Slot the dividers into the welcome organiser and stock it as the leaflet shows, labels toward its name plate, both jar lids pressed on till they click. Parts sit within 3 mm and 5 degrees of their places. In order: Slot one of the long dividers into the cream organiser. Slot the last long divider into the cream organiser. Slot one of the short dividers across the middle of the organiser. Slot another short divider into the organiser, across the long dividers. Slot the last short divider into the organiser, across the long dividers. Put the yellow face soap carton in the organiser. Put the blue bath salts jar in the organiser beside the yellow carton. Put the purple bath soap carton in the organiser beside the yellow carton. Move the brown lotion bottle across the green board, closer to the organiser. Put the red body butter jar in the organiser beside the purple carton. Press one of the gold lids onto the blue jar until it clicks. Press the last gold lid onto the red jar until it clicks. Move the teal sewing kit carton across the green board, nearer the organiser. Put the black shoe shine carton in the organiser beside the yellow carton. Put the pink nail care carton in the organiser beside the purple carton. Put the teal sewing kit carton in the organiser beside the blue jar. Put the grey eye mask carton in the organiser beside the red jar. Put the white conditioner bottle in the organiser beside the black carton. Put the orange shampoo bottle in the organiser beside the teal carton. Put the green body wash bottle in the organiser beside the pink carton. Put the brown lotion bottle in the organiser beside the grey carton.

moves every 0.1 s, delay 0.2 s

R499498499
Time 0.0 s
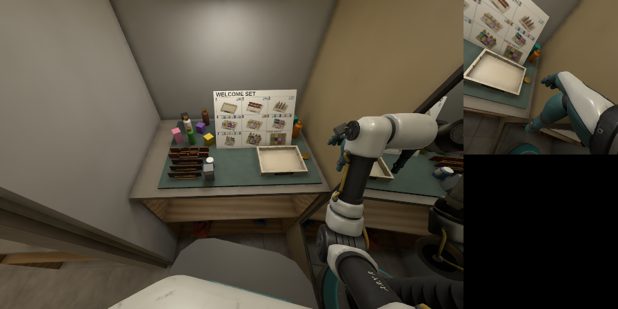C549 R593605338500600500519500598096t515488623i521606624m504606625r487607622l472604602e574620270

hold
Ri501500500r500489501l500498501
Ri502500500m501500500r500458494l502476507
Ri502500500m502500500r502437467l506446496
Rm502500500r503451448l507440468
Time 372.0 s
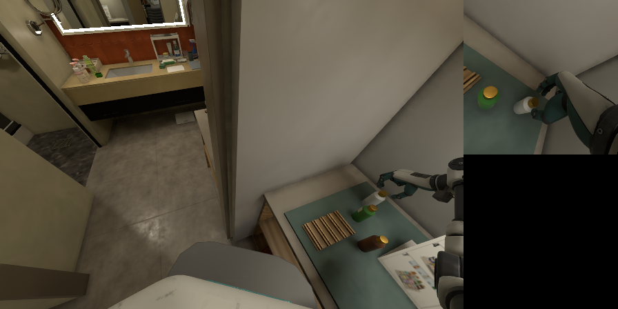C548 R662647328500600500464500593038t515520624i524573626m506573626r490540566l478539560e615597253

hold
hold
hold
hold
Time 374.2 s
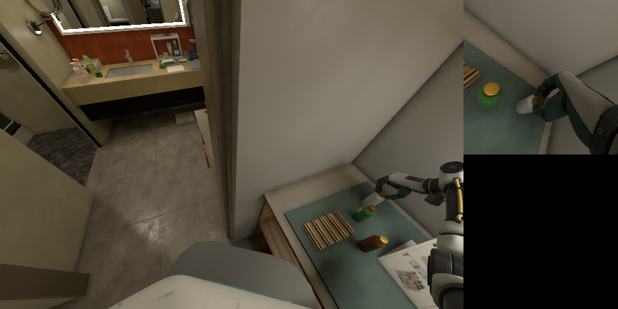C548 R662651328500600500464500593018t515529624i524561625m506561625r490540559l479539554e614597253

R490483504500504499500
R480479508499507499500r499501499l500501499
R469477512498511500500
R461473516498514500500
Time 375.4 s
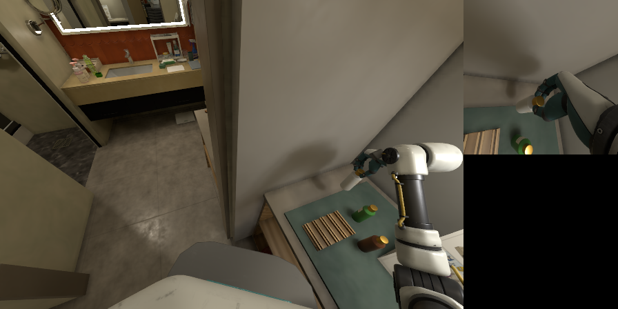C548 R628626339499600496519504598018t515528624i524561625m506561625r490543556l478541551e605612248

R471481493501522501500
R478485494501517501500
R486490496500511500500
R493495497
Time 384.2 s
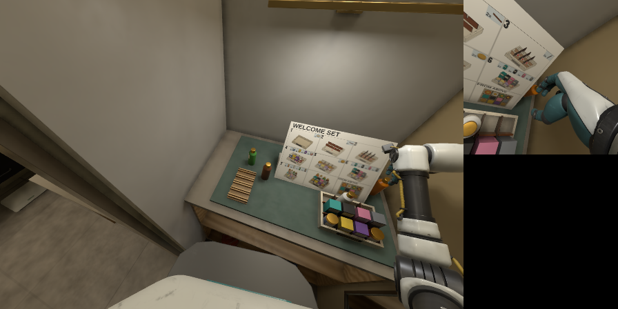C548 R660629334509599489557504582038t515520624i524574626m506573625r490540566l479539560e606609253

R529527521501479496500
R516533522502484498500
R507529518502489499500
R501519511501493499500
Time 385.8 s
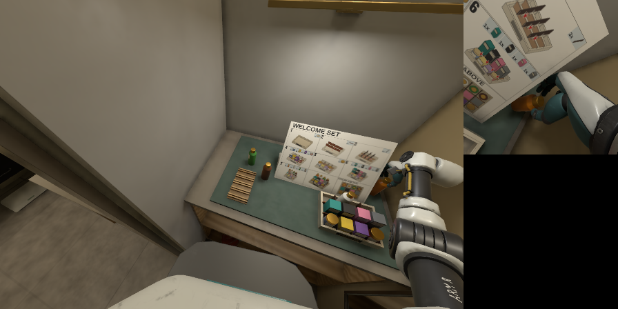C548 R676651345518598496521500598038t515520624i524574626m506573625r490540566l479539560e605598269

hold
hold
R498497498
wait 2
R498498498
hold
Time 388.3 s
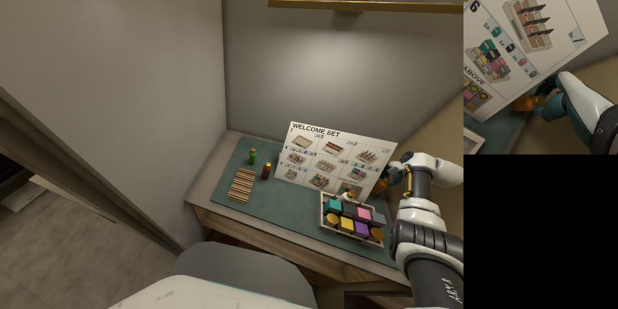C548 R676651344518598496521500598018t515529624i524562626m506562625r490540561l479539555e606598268

R498496499t501511497r500501497l500501498
R498489499m500495498l500501498
R499480499
R499468498
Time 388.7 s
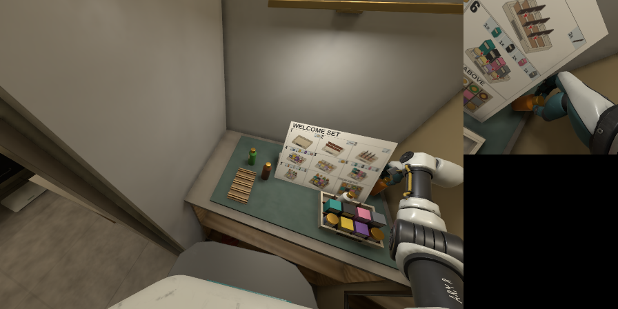C548 R676651344518598496521500598018t515529624i524562626m506562625r490541558l479540553e605598268

R497459496500502499500i498493498r499501499l500501499
R494454490499507497500
R489454483498513496500
R484459477497519495500
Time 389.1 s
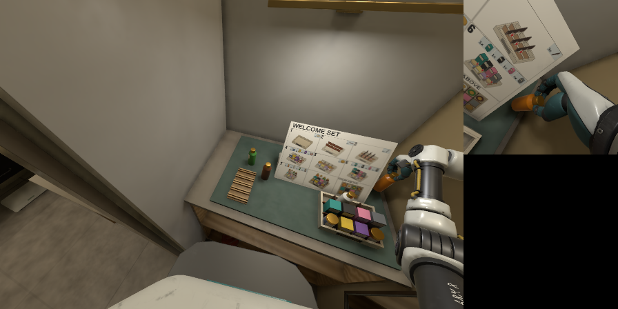C548 R676636343519598495525500597018t515529624i524562626m506562625r490542556l478541551e608599264

R479465474497523494500
R470474478498526495500
R459480486499528498500
R450488496502527501500
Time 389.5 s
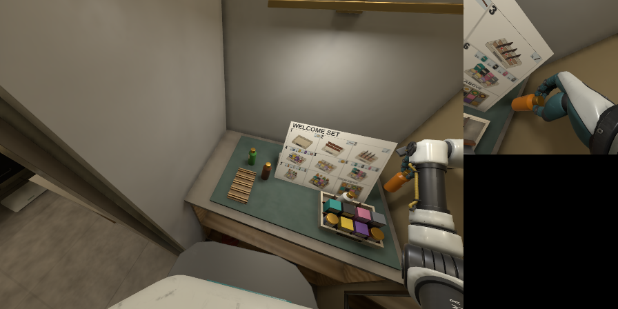C548 R670623335524596487548500588018t515529624i524562626m506561625r490542556l478541551e608603257

R444493504505525503500
R442498510507522504500
R442500513508521505500
R442502514508520504500
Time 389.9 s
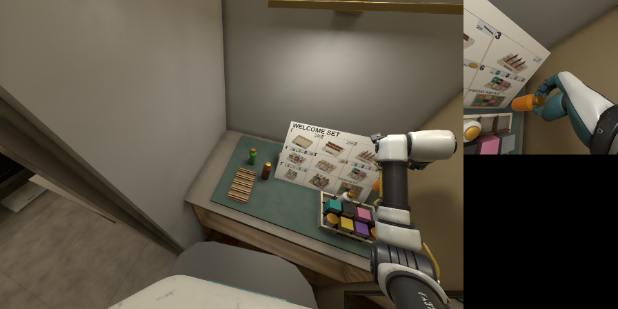C548 R648620334516598485577497563018t515529624i524562626m506561625r490542556l478541551e594614262

R442505514508520503500
R442509511507522503500
R444513505506524502500
R459520492499524502500
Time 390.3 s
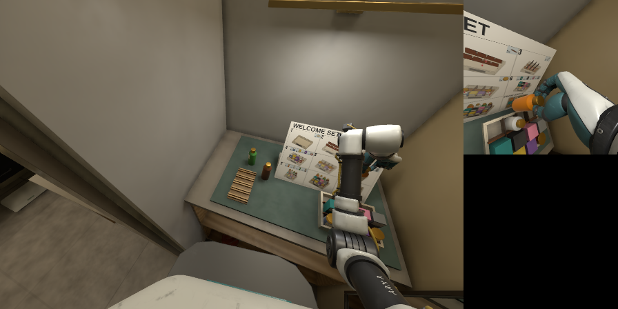C548 R625622339508599493592495538018t515529624i524562626m506561625r490542556l478541551e574620272

R479528478492522503500
R496530475490517503500
R501527481492511503500
R501516490495505502500
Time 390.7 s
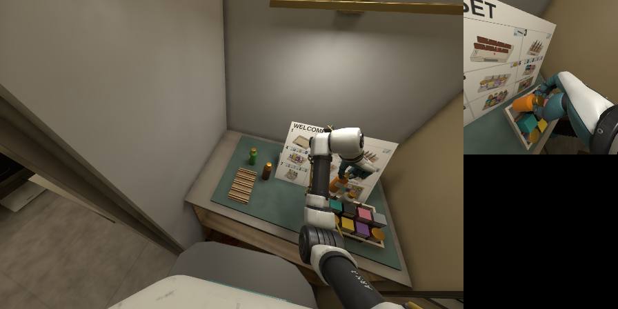C548 R615631334503599487599499512018t515529624i524562626m506561625r490542556l478541551e564622273

R499506495
hold
hold
hold
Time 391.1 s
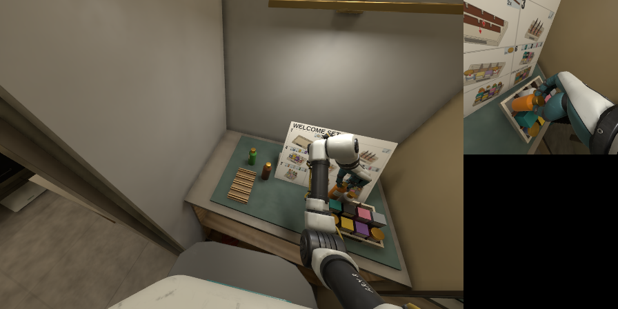C548 R615638330500598481600501505018t515529624i524562626m506561625r490542556l478541551e563623271

hold
hold
R500498500
hold
hold
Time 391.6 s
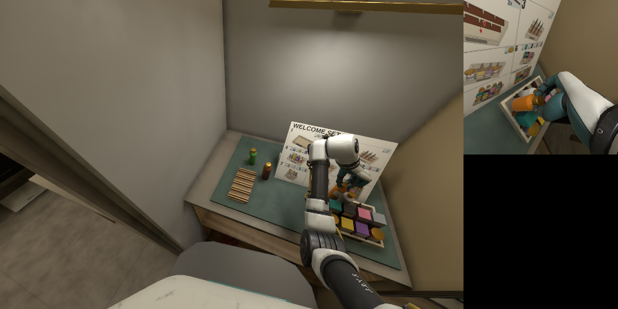C548 R615637330500598481600501505018t515529624i524562626m506561625r490542556l478541551e564623271

R499498500
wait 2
R499503499501500499500
R498509499
R498515499
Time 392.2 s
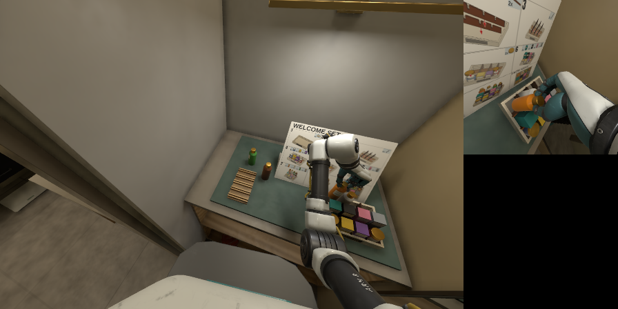C548 R616638331500598482600501505018t515529624i524562626m506561625r490542556l478541551e564623271

R498516499
R499516499
R499514499
R499511500
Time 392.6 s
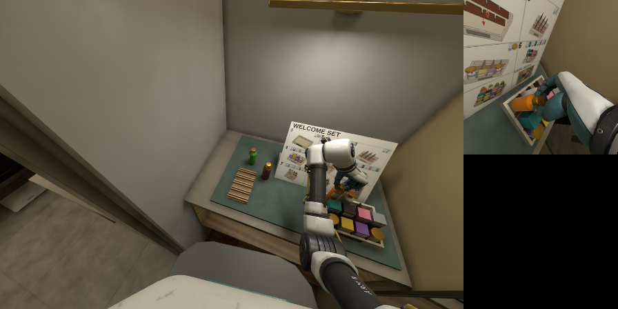C548 R616643331500598482600500505018t515529624i524562626m506561625r490542556l478541551e563625269

R498507499
R498503499
hold
Rt502511497i499493498m499496499r500501499
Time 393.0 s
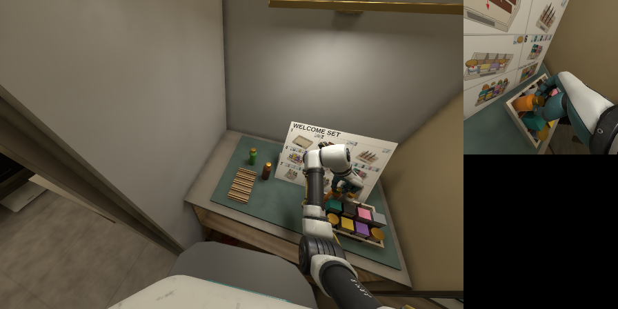C548 R615649331500598482600501505018t515529624i524562626m506561625r490542556l478541551e562626267

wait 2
Rt501505499i500496499m500498499
Rt499500500i499500500m501500500
Rt500498500i500502500m501502500
Rt500496500i500505500m500505500
Rt501493500i500510500m500509500r500498502l500499501
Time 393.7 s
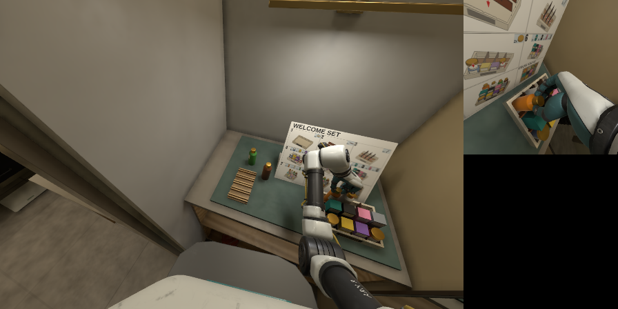C548 R615649331500598482600500505019t515528625i524562626m506562625r490543556l478541551e562626267

Rt500495500i500508500r500499503l501498505
Rt500498500i500504500r500498507l500499504
Rt500501500m500501500l500499503
Ri500499500l500500502
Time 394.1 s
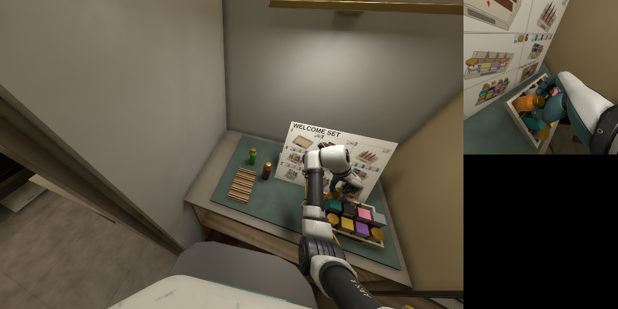C548 R615649331500598482600501505034t515522625i524572626m506571626r490541558l478540554e562626267

Rr500500502
Rr500500502l501500502
Rr500500502
R499495500r500500502l500500502
R499490499l500500502
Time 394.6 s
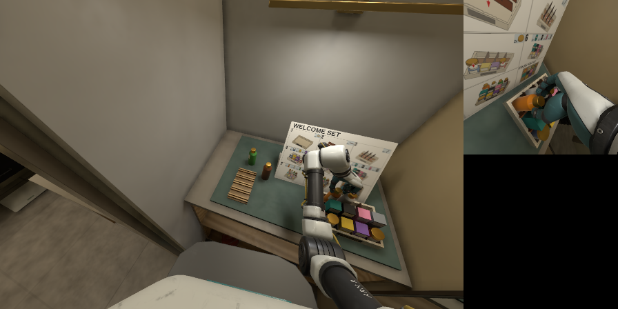C548 R615649331500598482600501505033t515523625i524571626m506571626r490540564l478539557e562626267

R500484499501501500500
R500479499502502499500
R500479502503503499500
R500482504504504499500
